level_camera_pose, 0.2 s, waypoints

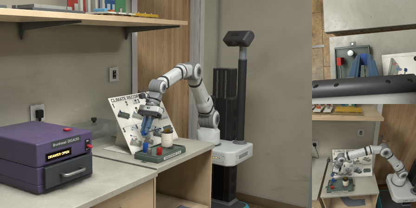R -52 427 1915, -27 89 -37, -82 -1 58, 14. Camera 555, 0 15 99, 100 0 0
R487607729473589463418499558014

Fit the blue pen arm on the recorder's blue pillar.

R487609729473589463418500558009
